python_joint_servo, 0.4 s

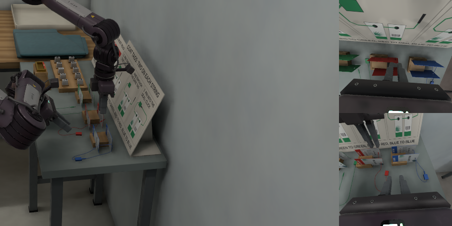R joints 51 27 -90 110 -35 -81 125, 455 1 61, 71 1 -71, 1 -100 0, 21. L joints 88 8 -109 55 -73 9 140, 587 69 78, 0 0 -100, 0 -100 0, 11. Torso joints 719. Base. Camera 196 -1566 1050, 31 81 -50, 95 -30 12
right.servo_j([0.883, 0.465, -1.575, 1.916, -0.619, -1.415, 2.177])
right.gripper.move(0.021)
left.servo_j([1.537, 0.135, -1.902, 0.968, -1.267, 0.153, 2.438])
left.gripper.move(0.011)
torso.move(0.719)
base.move(0.000, 0.000, 0.000)

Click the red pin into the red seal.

right.servo_j([0.775, 0.284, -1.493, 1.764, -0.593, -1.564, 2.170])
left.servo_j([1.485, 0.039, -1.955, 0.762, -1.230, 0.208, 2.352])
